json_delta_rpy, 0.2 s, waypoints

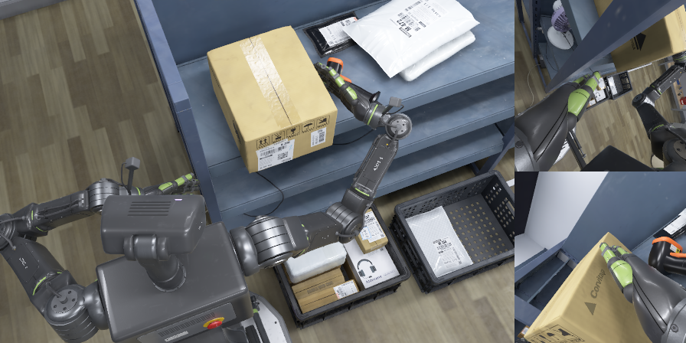R 370 -482 1072, 20 98 1, 97 -20 10, 29, tips 55 104 74, 27 143 97, 4 153 102, -18 145 98, -40 123 85. L 217 -95 1026, -63 -71 -32, -71 35 61, 30, tips 56 -104 74, 27 -144 97, 4 -154 102, -17 -142 101, -40 -121 88. Camera -346 -106 2211, 45 -12 -89, -35 -94 -5

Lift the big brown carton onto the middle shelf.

{"right": {"position": {"x": 0.3, "y": -0.7, "z": -0.9}, "rotation": {"roll": 0.4, "pitch": -0.3, "yaw": 0.0}, "thumb": {"thumb_x": 0.3, "thumb_y": -0.2, "thumb_z": -0.3}, "index": {"index_x": -0.1, "index_y": 0.0, "index_z": 0.1}, "middle": {"middle_x": -0.2, "middle_y": -0.6, "middle_z": 0.1}, "ring": {"ring_x": 0.1, "ring_y": 0.1, "ring_z": -0.2}}, "left": {"position": {"x": -9.9, "y": -45.2, "z": 3.9}, "rotation": {"roll": -6.5, "pitch": -4.6, "yaw": 1.7}, "thumb": {"thumb_x": 0.0, "thumb_y": 0.0, "thumb_z": -0.1}, "index": {"index_x": 0.0, "index_y": 0.4, "index_z": 0.5}, "middle": {"middle_x": 0.3, "middle_y": 0.1, "middle_z": -0.1}, "ring": {"ring_x": -0.3, "ring_y": -2.8, "ring_z": -4.0}, "little": {"little_x": -0.1, "little_y": -1.9, "little_z": -2.6}}}
